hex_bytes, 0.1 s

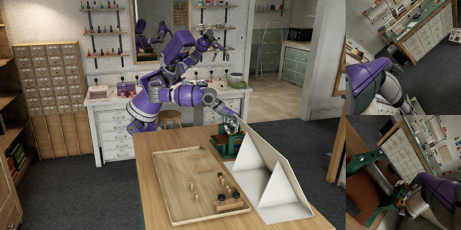R 288 582 1188, 11 93 -36, 95 1 30, 7, tips 14 31 124, 15 62 125, 7 45 64, -10 43 57. L 373 375 2083, 0 100 0, -100 0 -4, 96, tips 15 12 123, 21 -106 124, 4 -106 125, -13 -107 122. Base. Camera 1580, -1 37 93, 100 2 0

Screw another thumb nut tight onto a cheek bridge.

8007FA7F5800800800FFF80E82B7DA81A7D87DA800800800800800800800800800800800800000800800800800800800800800800800800800800800800
